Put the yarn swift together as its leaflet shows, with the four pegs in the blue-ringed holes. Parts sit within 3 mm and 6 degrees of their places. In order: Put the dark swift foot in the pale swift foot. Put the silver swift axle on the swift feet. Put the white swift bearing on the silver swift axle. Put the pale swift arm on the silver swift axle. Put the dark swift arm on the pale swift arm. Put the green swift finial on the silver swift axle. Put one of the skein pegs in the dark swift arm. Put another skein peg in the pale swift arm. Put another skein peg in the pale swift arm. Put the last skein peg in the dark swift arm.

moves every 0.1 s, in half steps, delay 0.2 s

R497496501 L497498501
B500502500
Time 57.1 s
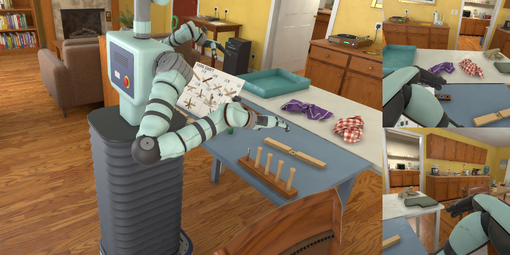C528 R580622491546566559588472462081t513490603i518589604m503590605e476618439 L545595622553565446432495427081t513510603i518411604m503411605e458605671

B500508500
R497496501 B501516500
B501523500
L493498510 B501530500
B501538500
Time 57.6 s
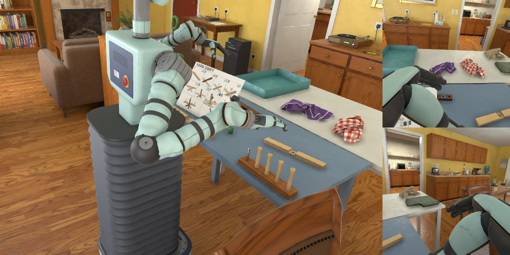C528 R578623494546566559588472462081t513490603i518589604m503590605e474618442 L542595625553565446432495427081t513510603i518411604m503411605e456605674

B502545500
B502550500
B502555500
B502559500
B502563500
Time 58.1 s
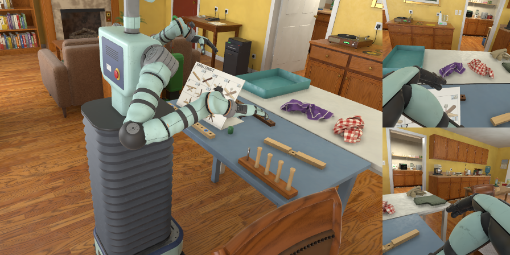C528 R565622515546566559588472462081t513490603i518589604m503590605e462618461 L529595646553565446432495427081t513510603i518411604m503411605e444605693

B502566500
B502568500
B502569500
B503570500
B503569500
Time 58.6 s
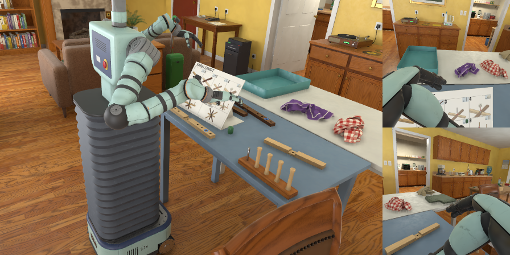C528 R545622546546566559588472462081t513490603i518589604m503590605e443618491 L510595677553565446432495427081t513510603i518411604m503411605e425605723

B502567500
B502564500
R499498497 B502561500
B502557500
B502552500
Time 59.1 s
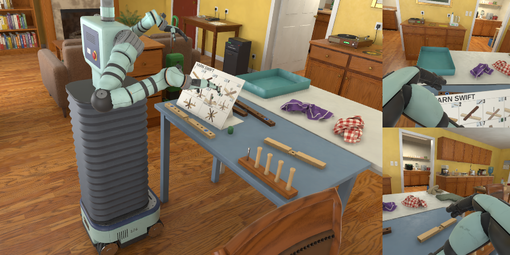C528 R525622578546566559588472462081t513490603i518589604m503590605e423618523 L490595709553565446432495427081t513510603i518411604m503411605e405605755

B502546500
B501540500
B501533500
B501526500
B501519500
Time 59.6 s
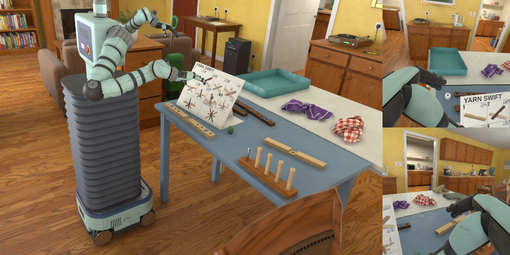C528 R511622601547566559588472462081t513490603i518589604m503590605e409618547 L476596732553565446432495427081t513510603i518411604m503411605e391605779

B500511500
B500504499
B500503496
B501505490
B502509483
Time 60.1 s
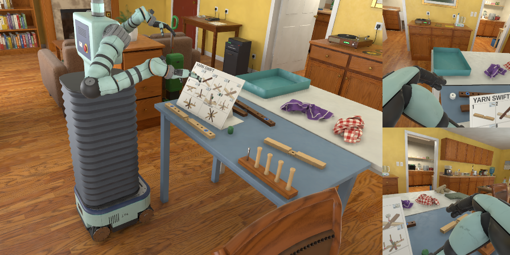C528 R507622606547566559588472462081t513490603i518589604m503590605e404618554 L472595737553565446432495427081t513510603i518411604m503411605e386604786

B502514476
B503518470
B504521464
B505524458
B505528452
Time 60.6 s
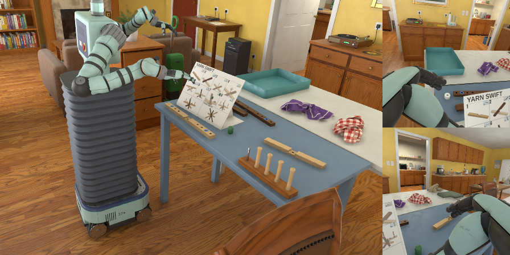C528 R497622602552566554584472453081t513490603i518589604m503590605e388618561 L476595736547565440425495435081t513510603i518411604m503411605e395605794

B506531447
B507533442
B507536438
B508539434
B509541430
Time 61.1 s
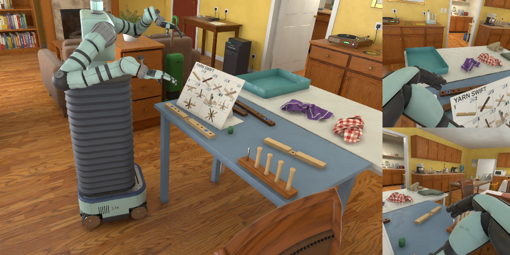C528 R478622596562566543573472438081t513490603i518589604m503590605e366618575 L482595732535565433414495450081t513510603i518411604m503411605e411604804

B509543426
B509544424
B510545421
B510547419
B510548419
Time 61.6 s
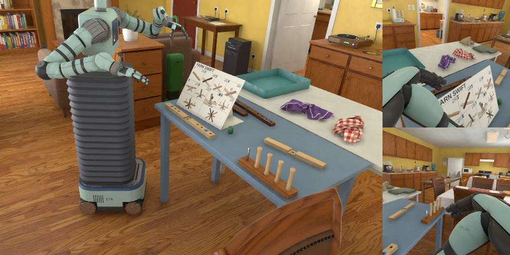C528 R447622597571566524553472420081t513490603i518589604m503590605e335618606 L489595725515565426403495476081t513510603i518411604m503411605e440605814

B511548418
B511547418
B511547418
B510547419
B510547420
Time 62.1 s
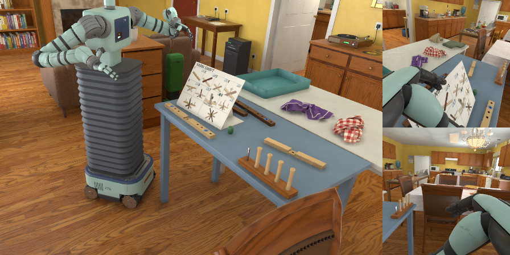C528 R414622607575566500525472407081t513490603i518589604m503590605e311618651 L495595716491565425400495508081t513510603i518411604m503411605e476604815

B510545422
B510543425
B509542428
B508540431
B508538435
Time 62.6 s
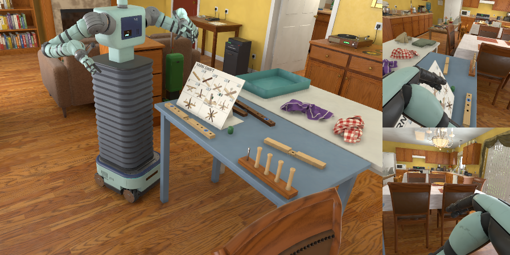C528 R388622626572566478496472404081t513490603i518589604m503590605e302618699 L497595706469565431407495537081t513510603i518411604m503411605e509604805

B507536439
B506533444
B506529449
B505526454
B504524460
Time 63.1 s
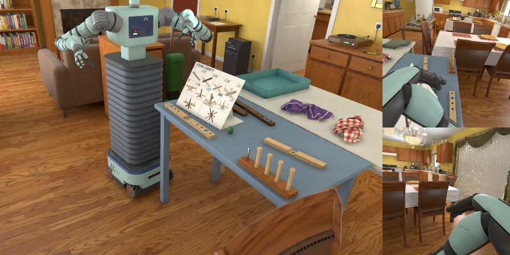C528 R372622646564566461474472408081t513490603i518589604m503590605e306618739 L497595697453565440419495558081t513510603i518411604m503411605e533604791

B504520466
B503516472
B502513479
B502509485
B501505491
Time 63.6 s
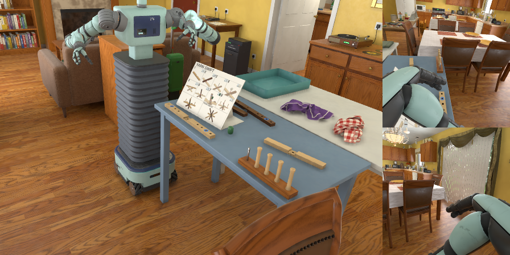C528 R365622658559566453461472412081t513490603i518589604m503590605e313618761 L496596692445565447427495569081t513510603i518411604m503411605e545604779

hold
hold
hold
hold
hold
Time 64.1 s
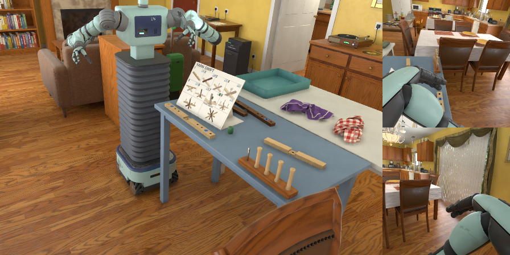C528 R364622660558566452459472413081t513490603i518589604m503590605e315618766 L495595691444565448429495570081t513510603i518411604m503411605e548605777

hold
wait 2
Li501500500m501500500
Li502500500
Lm502500500
hold
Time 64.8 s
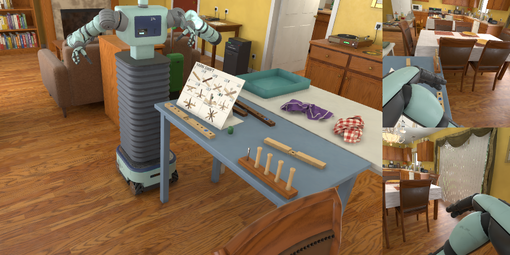C528 R364622660558566452459472413081t513490603i518589604m503590605e315618765 L495595691444565448429495570081t513510603i519411604m504411605e548605777

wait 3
Le505488504
Le519460512
Le526434517
Le526426518
Le517434514
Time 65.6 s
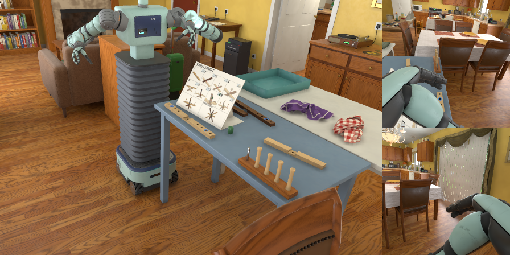C528 R364622660558566452459472413081t513490603i518589604m503590605e315618765 L495596691444565448429495570081t513510603i520411604m506411605e551597779

hold
hold
hold
L501462503501502498500t500498501i500505501m500502500
L503424503503506497500t500493501i500510501m500508500
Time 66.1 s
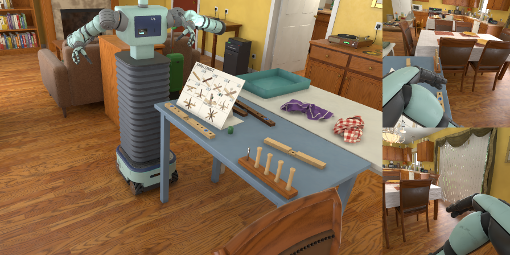C528 R364622660558566452459472413081t513490603i518589604m503590605e315618765 L495595692444565448429495570081t513510603i520411604m506411605e553588781

L506404506506512494500t500488501i500514501m500512500
L510398509509518490500t500488501m500512500
L513408512510524486500i500504500m500505500
L517422514512528483500i500499500
L517438514512530483500t500498500i500504500m500505500
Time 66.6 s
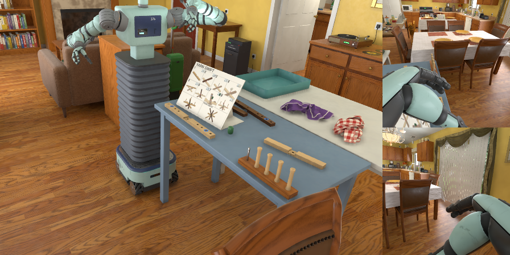C528 R364622660558566452459472413081t513490603i518589604m503590605e315618765 L497574693444571458437495577061t513498606i520426606m505423605e554573780

L517450514510530482500t500504499i500501500m500502500
L517458514508530480500t500500499m500502500
L516464515508530480500t500501499
L516470515506528479500t500498500
L516476515506528479500t500487500i500507500m500507499
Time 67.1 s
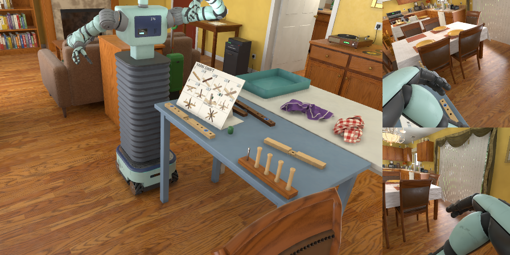C528 R364622660558566452459472413081t513490603i518589604m503590605e315618766 L502560697449584482461496592058t513497605i520427606m505426605e552562779

L516480515505530478500t500498500i500500499m500501500
L516482515502530480500t500492500i500504500m500504500
L518486516502528480500t500505500i500496500m500496501
L520490517503528478500m500497500
L519494519501528477500
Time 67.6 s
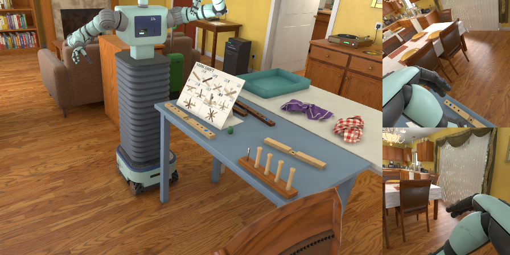C528 R364622660558566452459472413081t513490603i518589604m503590605e315618765 L507555701465594498487497599047t513490605i520430605m505430605e551558777

L519496519498528479500e500508494
L521500519498528479500e503512499
L521504519496528478500
L523506522496530478500
L523510522494530477500
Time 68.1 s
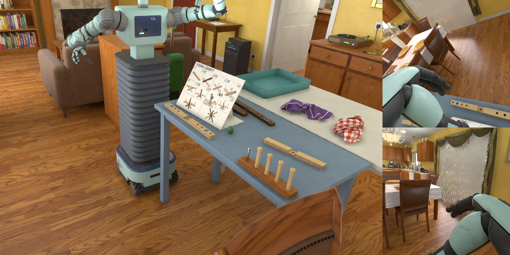C528 R364622660558566452459472413081t513490603i518589604m503590605e315618765 L514555707488599504517498599056t513495605i520426606m505426605e551558777

L525514522494528479500
L526518523493528481500
L528526525491528481500
L532532527489528480500
L536540526489530482500
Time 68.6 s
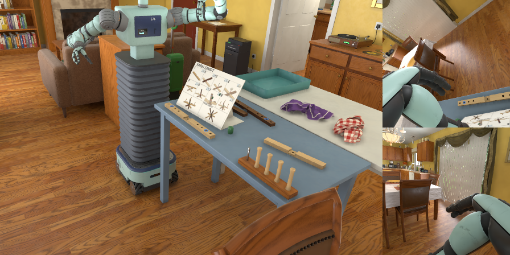C528 R364622660558566452459472413081t513490603i518589604m503590605e315618765 L521560712507600498541499591056t513495605i520426606m505426605e553563780

L538548526489530482500e511566526
L542562528488528484500e508578530
L546574527488526484500e503588537
L547584525490524486500
L545588522491520489500
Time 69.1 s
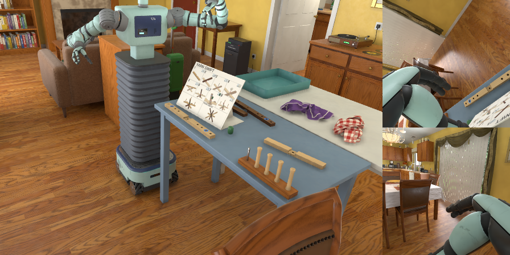C528 R364622660558566452459472413081t513490603i518589604m503590605e315618766 L532575718521596482565500576056t513495605i520426606m505426605e556580789

L542592519492516491500e479596533
L539594516494514494500e471596527
L536596511495510494500e466590523
L535598509497508495500e461584517
L532598506499506496500e456578514
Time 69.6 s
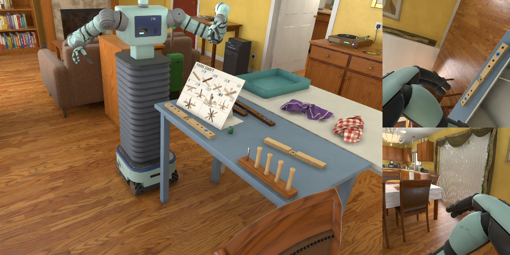C528 R364622660558566452459472413081t513490603i518589604m503590605e315618766 L544600723525592469577501564056t513495605i520426606m505426605e552607799

L530598503499504497500e453572509
L529598501499502497500e451566504
L528600498499502497500e449560497
L525600495e448554492
L523600494e449546488
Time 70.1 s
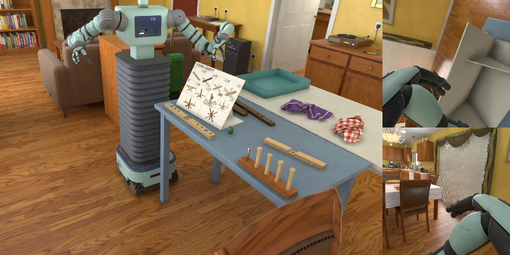C528 R364622660558566452459472413081t513490603i518589604m503590605e315618765 L554628724526590465580500559056t513495605i520426606m505426605e540629803

L521600492e450540485
L520598489e454534480
L518598489501500498500e461526477
L519600487e465520477
L517600484e472514475
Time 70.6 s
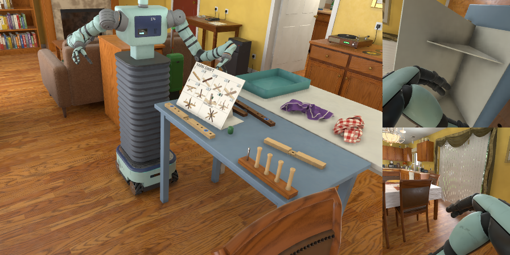C528 R364622660558566452459472413081t513490603i518589604m503590605e315618765 L560657722525590465581500559056t513495605i520426606m505426605e526641799

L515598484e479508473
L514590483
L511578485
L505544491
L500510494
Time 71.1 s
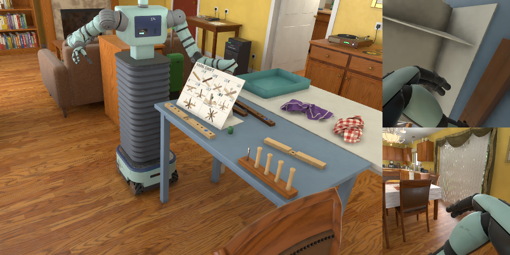C528 R364622660558566452459472413081t513490603i518589604m503590605e315618765 L565684718525590465581500559056t513495605i520426606m505426605e520644792

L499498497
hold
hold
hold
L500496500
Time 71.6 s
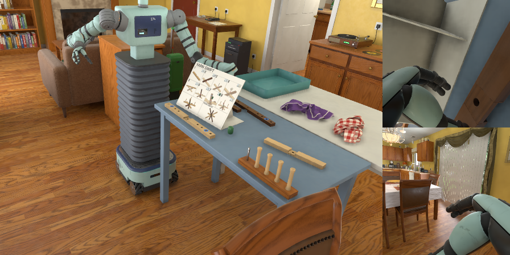C528 R364622660558566452459472413081t513490603i518589604m503590605e315618765 L565688717526590465581500559056t513495605i520426606m505426605e520644790

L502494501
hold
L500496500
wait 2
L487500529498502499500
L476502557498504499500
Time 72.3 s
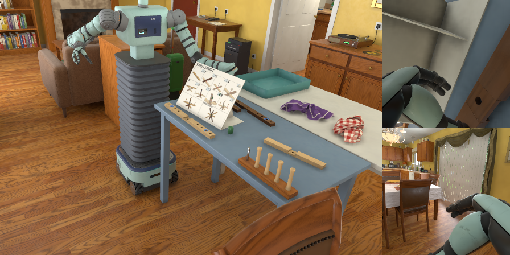C528 R364622660558566452459472413081t513490603i518589604m503590605e315618765 L565688717526590465581500559056t513495605i520426606m505426605e520644790

L471508568499504502500
L472518565499504502500e468522549
L486532538e478512518
L500540506
L503526497
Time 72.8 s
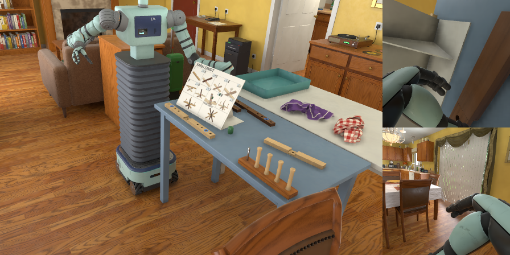C528 R364622660558566452459472413081t513490603i518589604m503590605e315618765 L559691731525590463582500557056t513495605i520426606m505426605e512649802

L501508498
hold
hold
hold
hold
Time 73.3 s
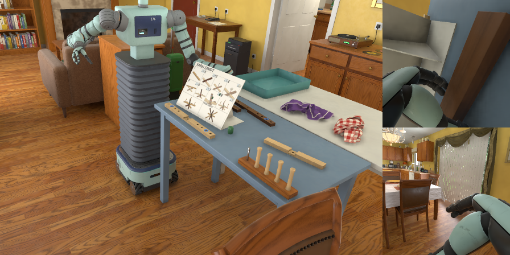C528 R364622660558566452459472413081t513490603i518589604m503590605e315618765 L559696731525590464583500556056t513495605i520426606m505426605e512649801

Lt500497500i500505500m500506500
Lt500491500i500510500m500511500
Lt500490500i500511500m500512500
Lt500490500i500512500m500512500
Lt500490500i500506500m500505500
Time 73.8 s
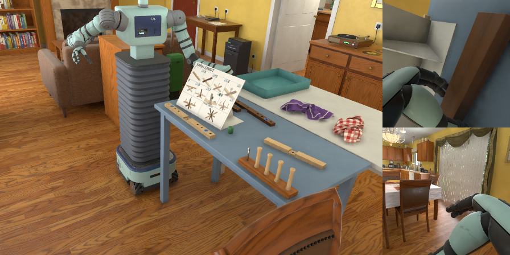C528 R364622660558566452459472413081t513490603i518589604m503590605e315618765 L559696731525590464583500556048t513492605i520431606m505432605e512649801

Lt500504500i500506500m500501500
Lt500493498i500504499m500504498
Lt502477494i499511497m499512496
Lt504462485i498516494m499517493
Lt504461484i498519494m499518493
L500492500497500497500t504460483i498520493m499519492
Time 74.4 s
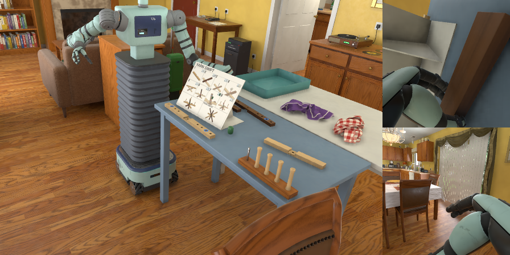C528 R364622660558566452459472413081t513490603i518589604m503590605e315618765 L559696731525590464583500556031t513485605i520441605m505441605e512649801

L499482502490500493500m499520492
L499470502486500491500i497521493
L499462502490500493500t504463484i497520493
L499446502495500496500t503466487i497518494m500518493
L499428502t502469489i498517495m500516494
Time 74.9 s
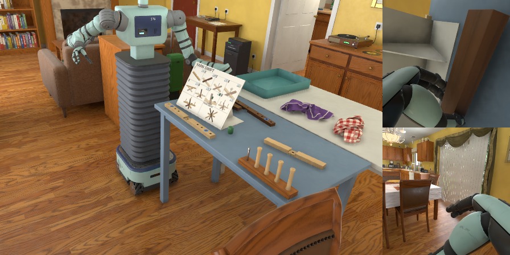C528 R364622660558566452459472413081t513490603i518589604m503590605e315618765 L559692731529586457583500557030t513483605i520441605m504441605e510650803

L499412497t502471490i498516495m500515494e518492510
L497400497t501473492i498514496m500514495e527488508
L495394496t501475493m500513495e536484511
L494392494t501476493i499513497e543478509
L490394493e546474506
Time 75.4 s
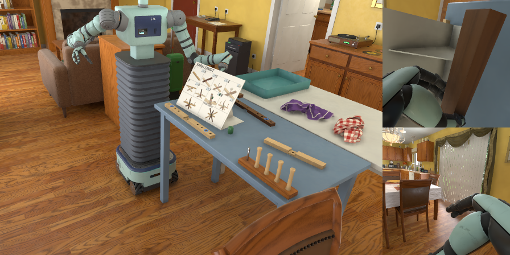C528 R364622660558566452459472413081t513490603i518589604m503590605e315618765 L559669731530585457582500557030t513484605i520441605m505441606e514649807

L486394491t501473491i499514496m500514494e549468505
L481394486t502466487i498518494m500517492e552464499
L478396485t503464486i497519494m499518492e554458496
L472398481t503462485i497519494m499519492e554456489
L467398477e553452483
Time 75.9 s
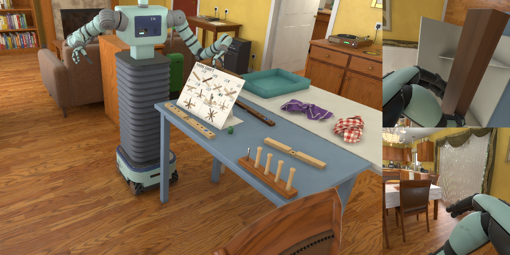C528 R364622660558566452459472413081t513490603i518589604m503590605e315618766 L554638728530585457582500557030t513484604i520442605m506441605e530639808

L460402475t504463485e549450476
L453408471t503466487i498517495m498517493
L442418463t503469489i498515495m498515493
L434430457t503471491i498514496m498515494
L425450452t503473491m498514494e511472438
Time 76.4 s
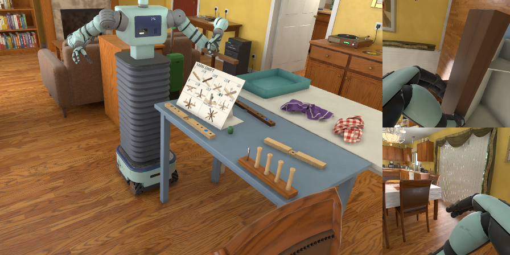C528 R364622660558566452459472413081t513490603i518589604m503590605e315618765 L543615721530585457582500557030t512484604i520442605m507441605e541627803

L419476450t503473492i499513496m498513495e493494435
L428504457t502474492m499513495e481512448
L451528470t502470490i498515496m500515494
L473530485
L490514497t503466488i498517495m499517493
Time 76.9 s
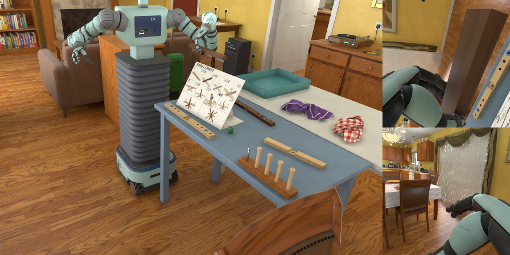C528 R364622660558566452459472413081t513490603i518589604m503590605e315618765 L523609708530585457582500557030t513484604i520441605m505441605e543621788

Lt503466487
hold
Lt503467488
B500498500
B500490502
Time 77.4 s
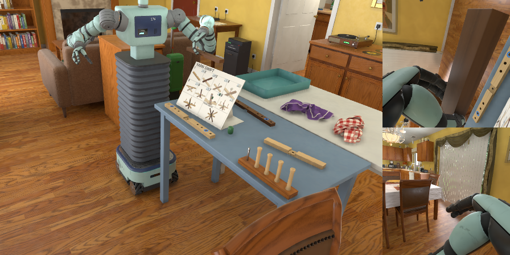C528 R364622660558566452459472413081t513490603i518589604m503590605e315618765 L521612707530585456583500557030t513484604i520441605m506441605e539625787

Lt502469489i498516495m499516493 B501479504
Lt502471491i498515496m499515494 B501469505
Lt502472491i498514496m499514494 B501460507
B501451509
Lt502473492 B501445510
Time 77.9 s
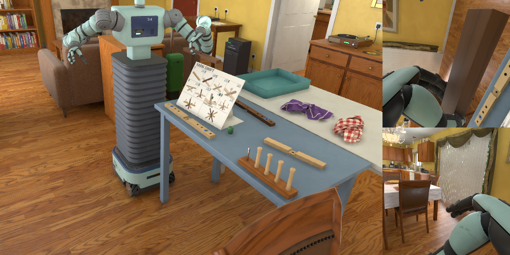C528 R357622654558566452461472413081t513490603i518589604m503590605e308618760 L514613703530585456582501558030t513484604i521441605m505441605e532625783

Lt502470491i498515496m499515494 B502440510
Lt502468489i498516495m499516493 B502436511
Lt502470490m500515494 B502435511
Lt502471491i498515496 B502436511
Lt503468489i498516495m499516493 B502438511
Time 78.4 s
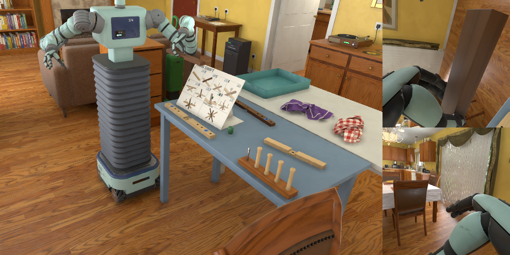C528 R335622632560566455464472411081t513490603i518589604m503590605e283618737 L490612688532585458579500561030t513484605i520442605m505441605e506625769

Lt503467488 B502442510
Lm499516493 B501448509
L506498506498500499500 B501456508
Li497517495m500517493 B501465506
B501474504
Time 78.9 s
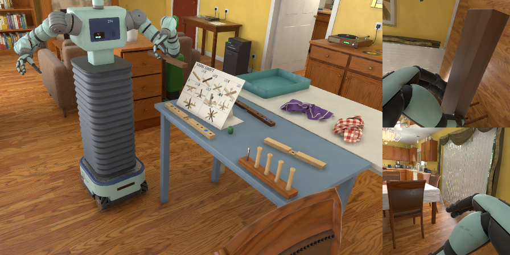C528 R313623610562566458467472410081t513490603i518589604m503590605e258618713 L466612671534585459577500564030t513484605i520442605m505441605e479625754

B500484503
B501494501
B504499500
B510500501
B517499502
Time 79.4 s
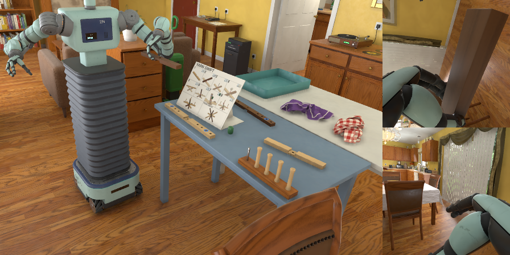C528 R308622603562566458468472409081t513490603i518589604m503590605e249618703 L459612666535585459576500565030t513484604i519442605m506442605e470626748

B524498502
B530497502
B536496503
B542495503
B546495503
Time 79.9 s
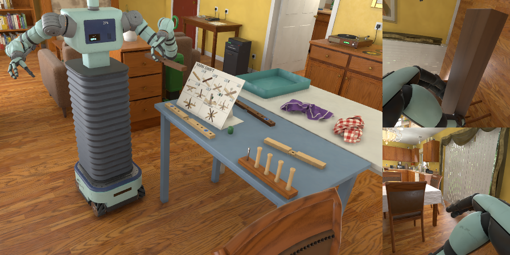C528 R316622592563566458469472409081t513490603i518589604m503590605e255618693 L467612657535584459576500565030t513484604i519442605m506442605e475625739

B551495504
B556494505
L503498497 B559493505
B563493505
B566493505
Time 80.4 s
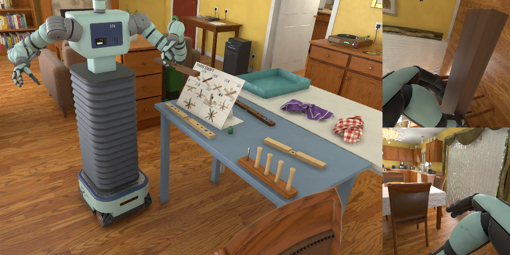C528 R333622568563566459471472409081t513490603i518589604m503590605e270618669 L483612635535584460575500566030t513484604i519442605m506442605e490625718

B568492505
B569492505
B570492506
B571492506
B571492505
